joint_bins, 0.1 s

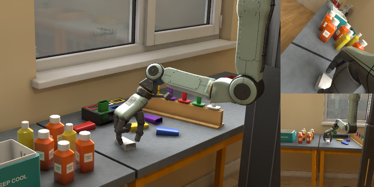R joints 62 -8 104 32 -78 -63, 355 -267 39, 0 0 -100, 100 -2 0, 31, tips 19 21 149, 19 90 150, 8 52 89, -13 48 80. Torso joints 767. Base. Camera 1183 1103 702, -51 -81 -29, -85 53 3

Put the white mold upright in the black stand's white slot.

128 128 124 128 130 125 56 128 130 128 128 126 128 128 128 128 128 128 128 128 128 128 128
